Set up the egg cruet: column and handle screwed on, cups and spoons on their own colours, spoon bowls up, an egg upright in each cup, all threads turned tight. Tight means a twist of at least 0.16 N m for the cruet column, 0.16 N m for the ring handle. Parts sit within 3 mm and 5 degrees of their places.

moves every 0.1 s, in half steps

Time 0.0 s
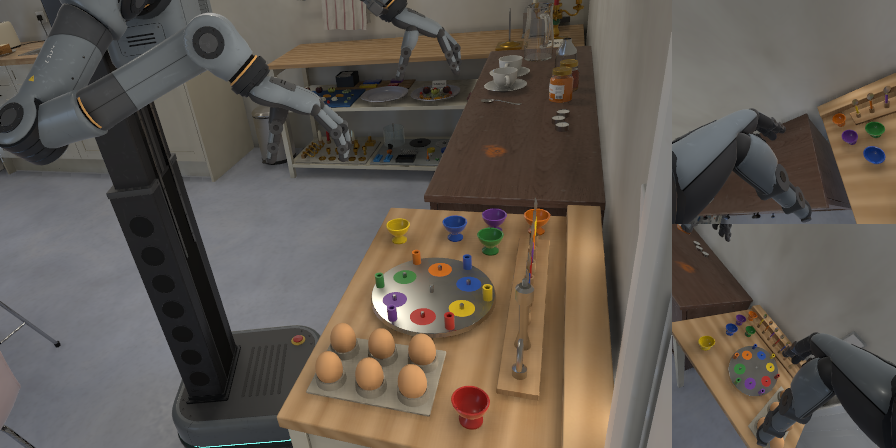C530 R476582451499600500600501498096t517487622i529606624m506607625r482607621e367559457 L539581539500600500400500501096t517513622i529394623m506393625r482393621e482525623

hold
B501500496
B505500486
B510500472
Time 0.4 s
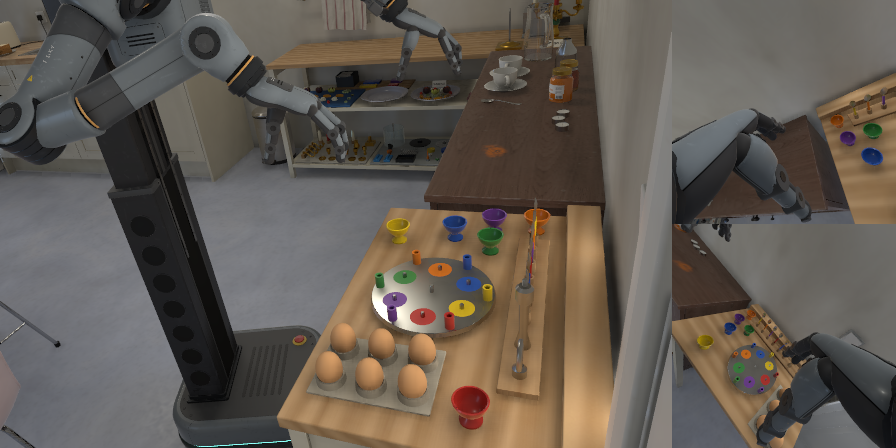C530 R475582450499600500600501497096t517487622i529606624m506607625r482607621e367559457 L539581538500600500400500503096t517513622i529394623m506393625r482393621e483525622

R500502498 B514499457
L503502495 B518499446
R501502494 L502502492 B521499437
R499500496 B524498431
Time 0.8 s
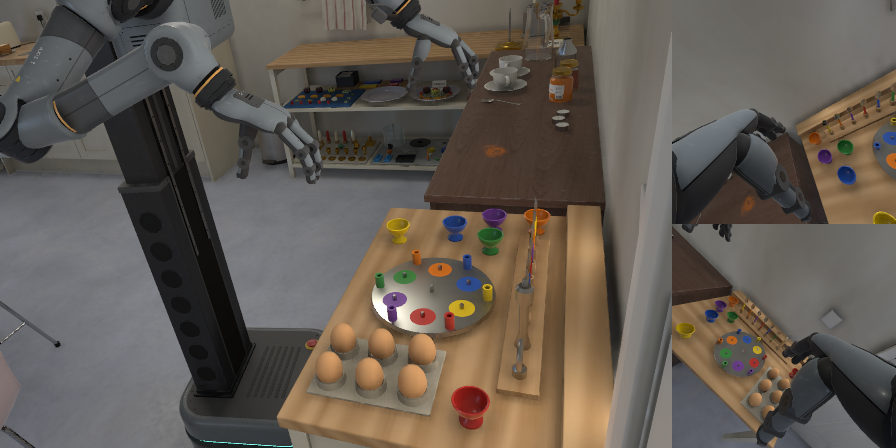C530 R464582435499600500598501479096t517487622i529606623m506607625r482607621e359559461 L542581510500600500402500520096t517513622i529394623m506393625r482393621e499525606

L499500498 B526498425
B526498424
B525498427
B524498430
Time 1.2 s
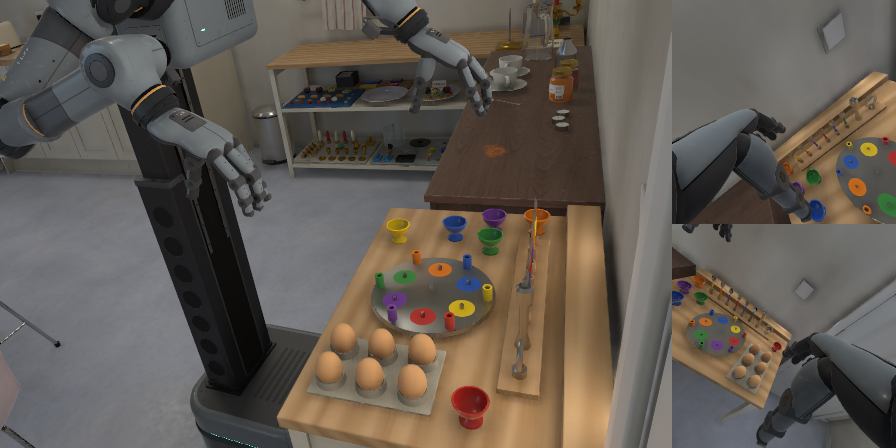C530 R445582420499600500591501458096t517487622i529606623m506607625r482607621e349559469 L538581475500600500409500542096t517513622i529394623m506393625r482393621e518525578

B523498436
B520499445
B516499456
L501498504 B511499467
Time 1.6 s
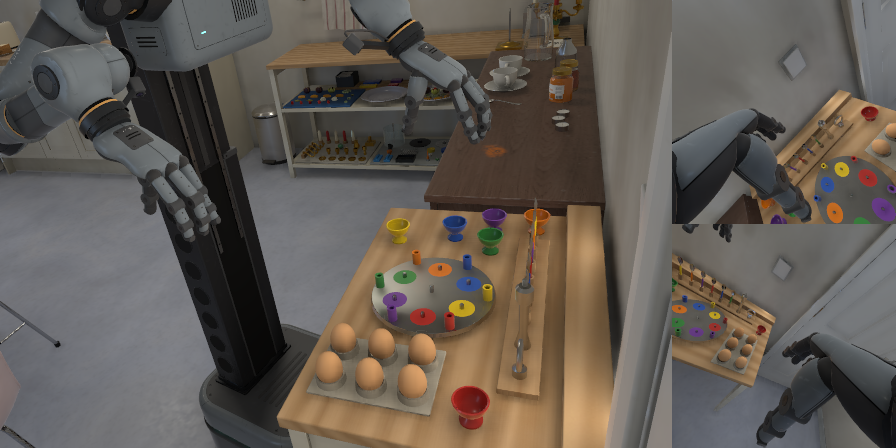C530 R431582411499600500583501444096t517487622i529606623m506607625r482607621e343559476 L531581451500600500417500556096t517513622i529394623m506393625r482393621e529525555

R501498504 L500498506 B506500480
hold
R501498504 L500498506
hold
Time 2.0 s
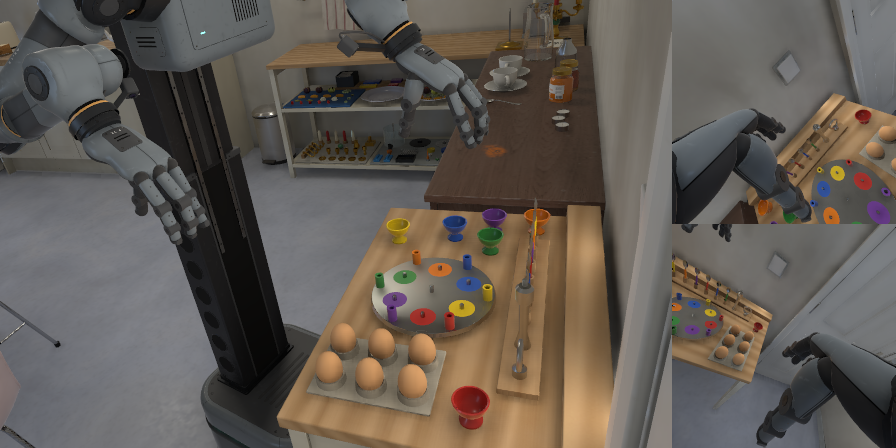C530 R429582411499600500582501442096t517487622i529606623m506607625r482607621e342559477 L530581449500600500418500557096t517513622i529394623m506393625r482393621e530525550

hold
hold
hold
hold
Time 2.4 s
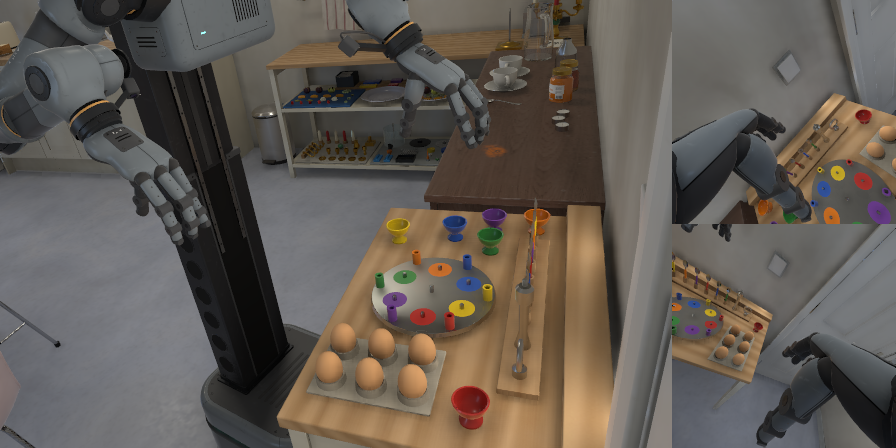C530 R429582411499600500582501442096t517487622i529606623m506607625r482607621e342559477 L530581449500600500418500557096t517513622i529394623m506393625r482393621e530525551

hold
hold
hold
R500502500 L500502500
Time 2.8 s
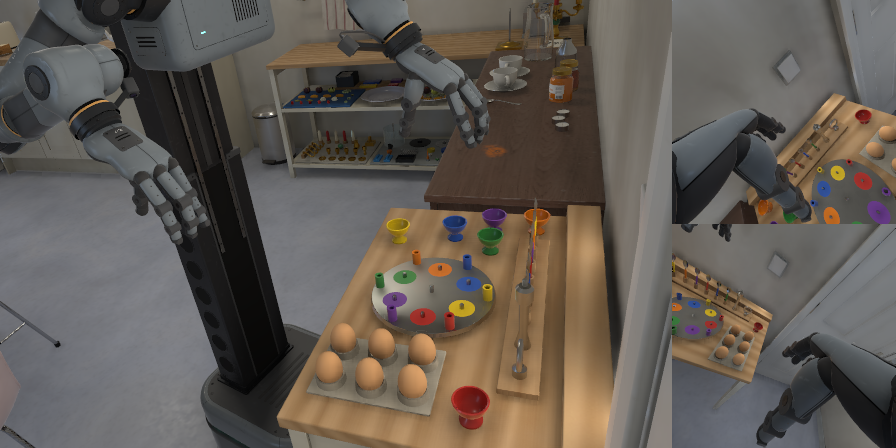C530 R429582411499600500582501442096t517487622i529606623m506607625r482607621e342559477 L530581449500600500418500557096t517513622i529394623m506393625r482393621e530525550

R500508500e500508500 L500508500e500508500
R500518500e500520500 L500520500e500520500
R500530500e500532498 L500530500e500532500
R500542500e500540500 L500540500e500540500
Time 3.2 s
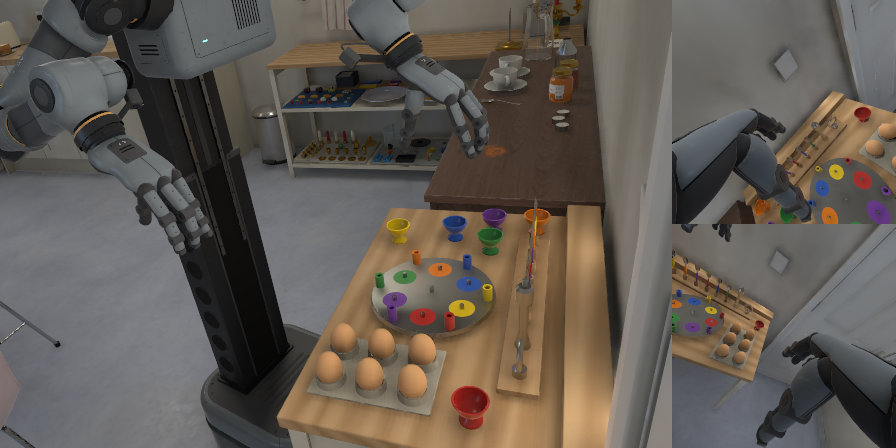C530 R429587411499600500582501442096t517487622i529606623m506607625r482607621e342563477 L530586449500600500418500557096t517513622i529394623m506393625r482393621e530529550

R500550500e500544502 L500550500e500546500
R500552500e501544504 L500552500e500546500
R500546500e501542502 L500546500e500544500
R500540500e500540500 L500540500e500540500
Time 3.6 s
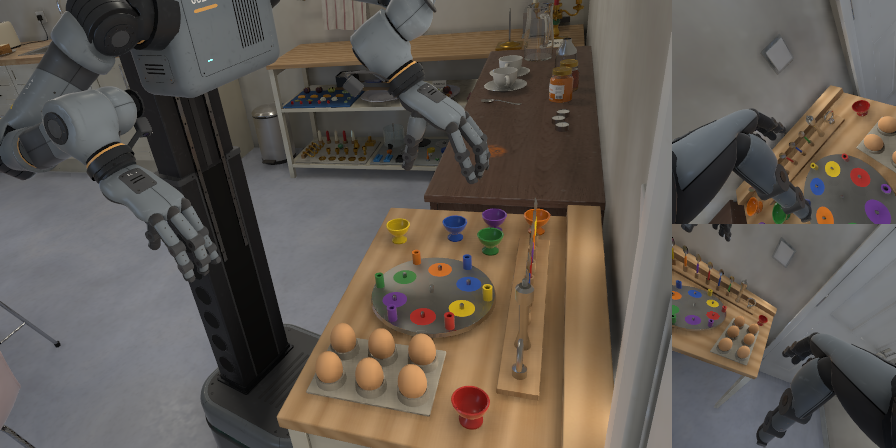C530 R428598411499600500581501442096t517487622i529606623m506607625r482607621e342572478 L530597449500600500418500557096t517513622i529394623m506393625r482393621e530539550

R500540500e500542500 L500542502e500542500
R500538500e500542498 L500538500e500540500
R500538500e500542500 L500538500e500540500
R500540500e500540500 L500540500e500540500
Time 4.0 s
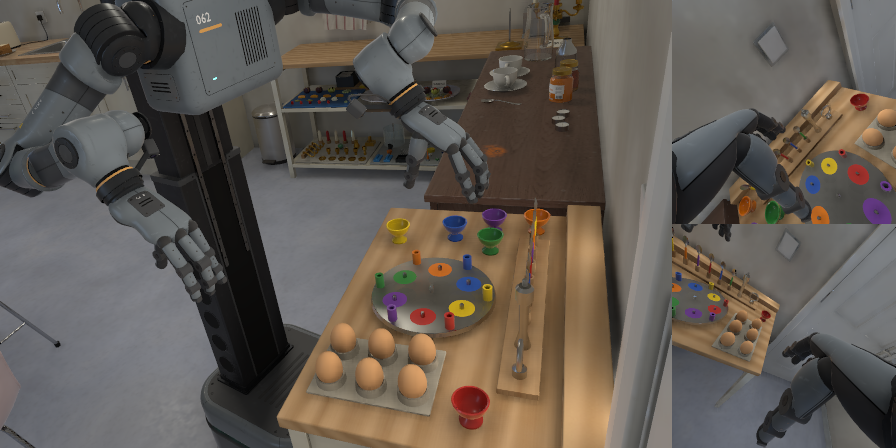C530 R428607411499600500582501442096t517487622i529606623m506607625r482607621e342581478 L530606449500600500418500557096t517513622i529394623m506393625r482393621e530547550

R500542502e500540500 L500542500e500540500
R500542502e500542500 L500540500e500542500
R502542500e500542500 L500542502e500544500
R500538500e500540498 L500540502e500540500
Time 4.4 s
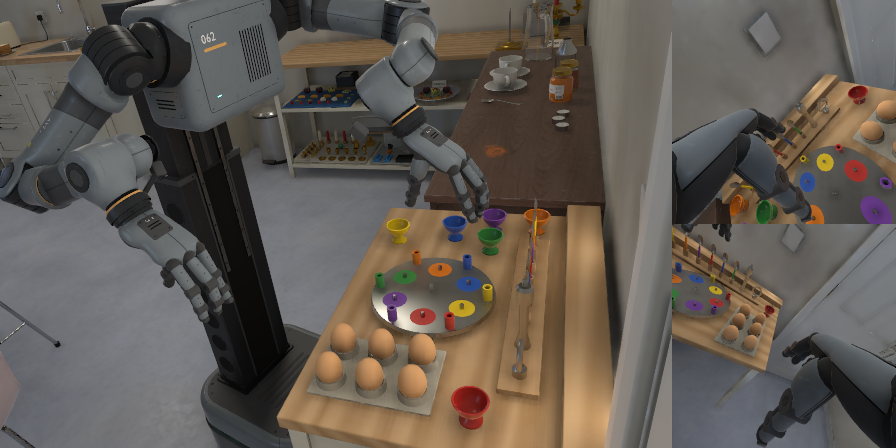C530 R429615411499600500582501442096t517487622i529606623m506607625r482607621e342590478 L530614449500600500418500557096t517513622i529394623m506393625r482393621e530557550

R500538500e500540498 L500540500e500540500
R500540500e500540500 L500540500e500540500
R500538500e500540500 L500538500e500540500
R500532500e499540498 L500530500e502536500
